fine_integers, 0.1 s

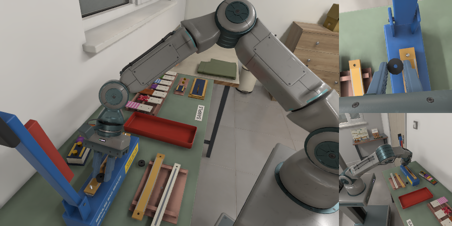R 508 347 137, -16 42 -89, 93 36 0, 25. Base. Camera 179 515 609, 47 -65 -59, -78 -62 7
50783,34670,13730,-15490,-22572,-3721,2492,0,0,0

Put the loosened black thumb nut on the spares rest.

49153,31922,13813,-19017,-20053,-4597,19,0,0,0
